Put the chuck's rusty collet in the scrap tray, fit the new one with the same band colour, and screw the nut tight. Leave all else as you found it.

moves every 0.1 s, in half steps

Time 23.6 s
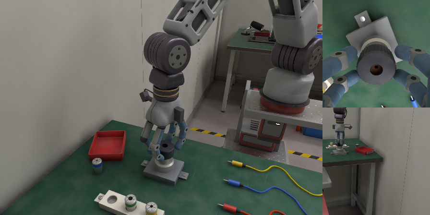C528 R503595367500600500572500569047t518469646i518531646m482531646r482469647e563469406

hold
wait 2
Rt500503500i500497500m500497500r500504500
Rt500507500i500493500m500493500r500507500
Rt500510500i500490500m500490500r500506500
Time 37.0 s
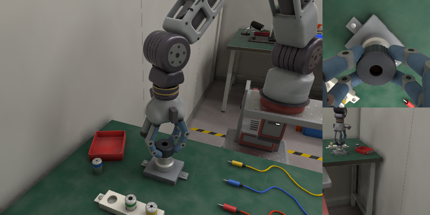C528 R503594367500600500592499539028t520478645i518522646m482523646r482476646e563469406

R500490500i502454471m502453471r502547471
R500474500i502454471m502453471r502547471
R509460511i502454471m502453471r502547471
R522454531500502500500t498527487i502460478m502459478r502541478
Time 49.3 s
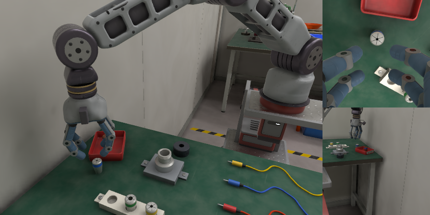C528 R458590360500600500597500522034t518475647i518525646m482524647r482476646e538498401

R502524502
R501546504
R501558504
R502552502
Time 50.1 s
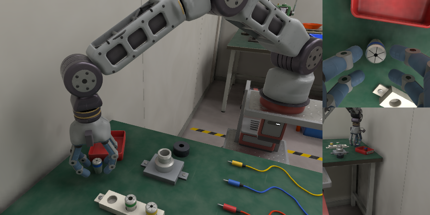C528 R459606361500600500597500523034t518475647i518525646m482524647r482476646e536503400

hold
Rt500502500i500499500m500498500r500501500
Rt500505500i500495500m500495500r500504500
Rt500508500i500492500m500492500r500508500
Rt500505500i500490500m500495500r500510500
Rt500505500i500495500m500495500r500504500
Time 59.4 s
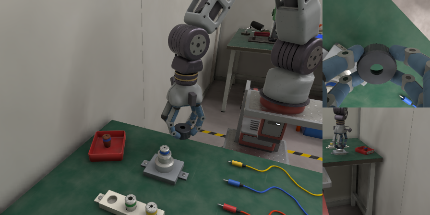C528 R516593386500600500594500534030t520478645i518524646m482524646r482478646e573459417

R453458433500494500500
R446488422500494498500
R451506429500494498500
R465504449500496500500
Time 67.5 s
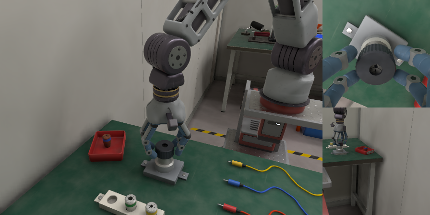C528 R503595367500600500404500471046t519469647i518531646m482531646r482469646e563470405

R500500500500390500500
R500500500500390500500
R500500500500392500500
R500498500500392500500
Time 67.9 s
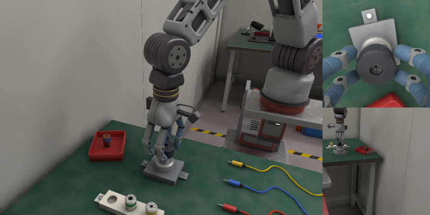C528 R503595367500600500445500417046t519469647i518531646m482531646r482469646e563470406

R500498500500390500500
R500500500500390500500
R500500500500392500500
R500500500500392500500
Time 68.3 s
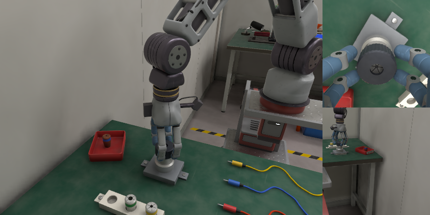C528 R503595367500600500520500402046t519469647i518531646m482531646r482469646e563470405

R500498500500390500500
R500500500500390500500
R500500500500390500500
R500500500500392500500
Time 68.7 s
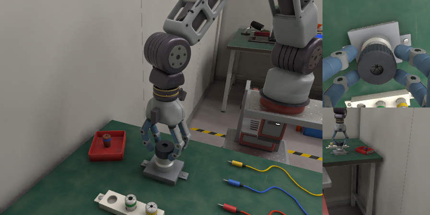C528 R503595367500600500589500454046t519469647i518531646m482531646r482469646e563469405

R500500500500392500500
R500500500500392500500
R500500500500398500500
R500500500500434500500
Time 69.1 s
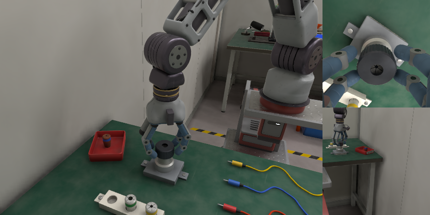C528 R503595367500600500598500521046t519469647i518531646m482531646r482469646e563469405

R500500500500474500500
hold
hold
Rt500502500i500499500m500499500r500502500
Rt500506500i500496500m500496500r500505500
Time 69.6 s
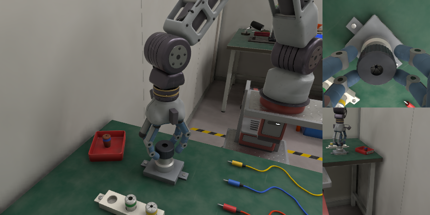C528 R503595367500600500592500540044t519470647i518530646m482530646r482470646e563469405

Ri500492500m500492500r500508500
Rt500505500i500494500m500491500r500505500
Rt500505500i500496500m500500501r500501500
Rt500507498i500491498m500491498r500510497
R500500500t500520492i500471489m500471488r500530488
Rt500526488i500463482m500462481r500538482
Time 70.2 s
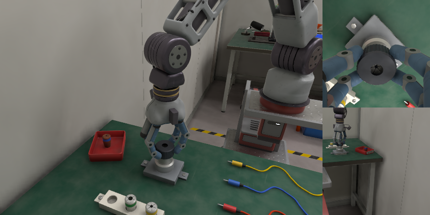C528 R503595367500600500592500540031t519477646i518524646m482525646r482476646e563469405

R500500500500508500500m500464483
R500498500500544500500i500465483
R500498500500584500500
R500498500500604500500
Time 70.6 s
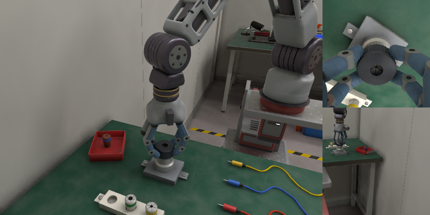C528 R503595367500600500598500520029t520478646i518523646m482524646r482477646e563469405

R500498500500608500500t499525488i500463481m500463481r500538481
R500498500500610500500t499528486i500459477m500458477r500542477
R500498500500610500500t499531483i500455473m500455473r500545473
R500498500500610500500t499533482i500453471m500453471r500547471
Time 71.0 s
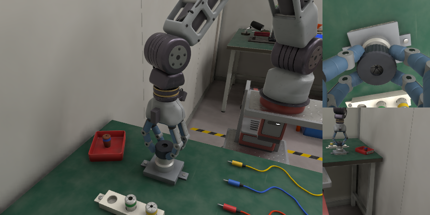C528 R503595367500600500577500437029t520478645i518523646m482524646r482477646e563469406

R500498500500608500500t498532483
R500498500500608500500
R500498500500610500500
R498498498500610500500
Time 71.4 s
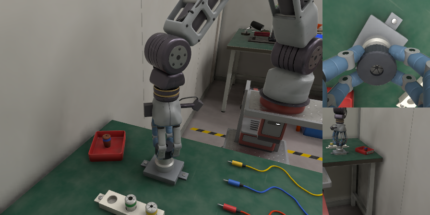C528 R503595367500600500509500400029t519479645i518523646m482524646r482477646e563469406

R498498498500610500500
R498498500500608500500
R498498500500608500500
R498498500500610500500
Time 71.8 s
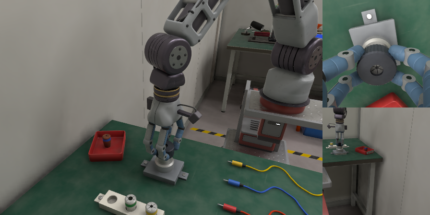C528 R503595367500600500436500423029t519478645i518523646m482524646r482477646e563469406

R498498500500610500500
R498498500500610500500
R498498500500610498500
R498498502500608498500
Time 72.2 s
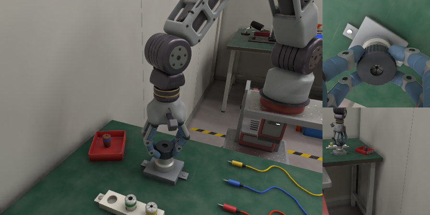C528 R503595366500600500400500492029t519478645i518523646m482524645r482477646e563470405

R498498502502608500500
R500498502502610500500
R500498502500610500500
R500498502500610500500
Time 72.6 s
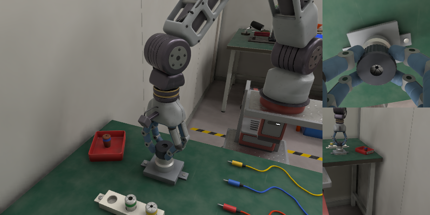C528 R503595366500600500424500565029t519478645i518523646m482524645r482477646e563470405

R500498502500610500500
R500498502500608500500
R500498502500608500500
R500498502500610498500
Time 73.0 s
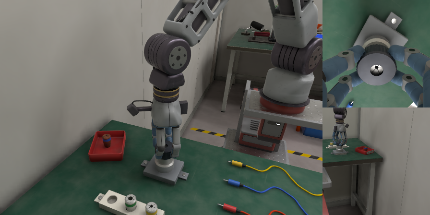C528 R503595366500600500483500599029t519478645i518523646m482524645r482477646e563470405

R500498502500610498500
R500498502502608500500
R502498500502602500500
R502498500500566500500
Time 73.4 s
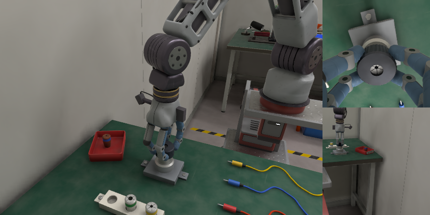C528 R503595366500600500565500576029t519478645i518523646m482524645r482477646e563470405

hold
R500498500500504500500
hold
Rt499530485i501456474m501456475r501544475
Rt499524490i501463481m501463482r501537482
Rt499522491i501465483m501465484r501535484
R502496500i501465483m501465484r501535484
Ri501465482m501465483r501535483
Ri501465483m501465484r501535483
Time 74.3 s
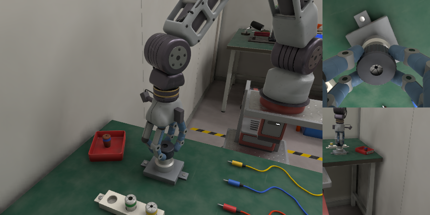C528 R503595367500600500573500569029t519478646i518523646m482524646r482477646e563470405

Rt499527488i501461479m501461480r501540479
Rt499530485i501457475m501457476r501544475
Rt498533483i501453471m501453472r501547471
Rt499518493i501473489m501473489r501527489
R500496500t500499500i500500501m500500501r500500501
Rm500501500
Ri500501500r500500499
Rt500500499i500500499m500500499r500500499
Ri500500499m500500499r500500499
Rt500495500i500504499m500504500r500496500
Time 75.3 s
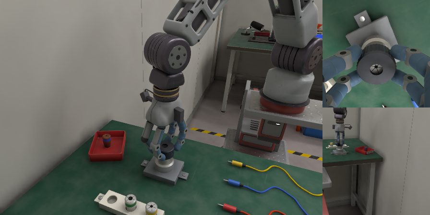C528 R503595367500600500573500569035t520475646i518526646m482527646r482474646e563469406

Rt499493501i500506500m500506500r500494500
Ri500506500
Rt499498500i500503500m500502500r500498500
R500500500500476500500
